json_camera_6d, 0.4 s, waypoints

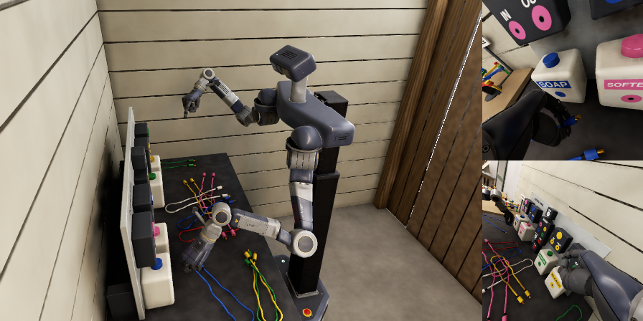R -248 -230 1725, -6 98 18, -59 11 -80, 0, tips 33 78 94, 29 110 121, 6 41 64, -10 38 59, -22 37 54. L -179 379 1212, -14 76 64, 63 -43 65, 9, tips 15 -33 124, 24 -57 126, 7 -56 125, -10 -43 56, -22 -42 51. Base. Camera 1014, 2 -86 -51
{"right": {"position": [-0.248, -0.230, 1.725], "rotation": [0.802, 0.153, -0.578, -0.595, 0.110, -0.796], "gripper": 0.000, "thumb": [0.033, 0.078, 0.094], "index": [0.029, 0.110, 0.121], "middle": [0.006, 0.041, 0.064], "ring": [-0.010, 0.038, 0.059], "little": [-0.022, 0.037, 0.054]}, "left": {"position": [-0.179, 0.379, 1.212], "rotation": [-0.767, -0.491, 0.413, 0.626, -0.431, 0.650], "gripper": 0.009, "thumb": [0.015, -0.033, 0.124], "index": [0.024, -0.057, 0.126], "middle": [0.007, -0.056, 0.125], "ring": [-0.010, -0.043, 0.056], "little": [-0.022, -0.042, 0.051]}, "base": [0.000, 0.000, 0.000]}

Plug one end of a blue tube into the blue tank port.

{"right": {"position": [-0.248, -0.229, 1.724], "rotation": [0.802, 0.153, -0.578, -0.595, 0.110, -0.796], "gripper": 0.000, "thumb": [0.033, 0.079, 0.095], "index": [0.029, 0.110, 0.121], "middle": [0.006, 0.041, 0.064], "ring": [-0.010, 0.038, 0.059], "little": [-0.022, 0.037, 0.054]}, "left": {"position": [-0.174, 0.386, 1.200], "rotation": [-0.892, -0.392, 0.226, 0.440, -0.637, 0.633], "gripper": 0.000, "thumb": [0.017, -0.048, 0.119], "index": [0.022, -0.049, 0.122], "middle": [0.006, -0.049, 0.122], "ring": [-0.010, -0.043, 0.055], "little": [-0.021, -0.042, 0.051]}, "base": [0.000, 0.000, -0.001]}
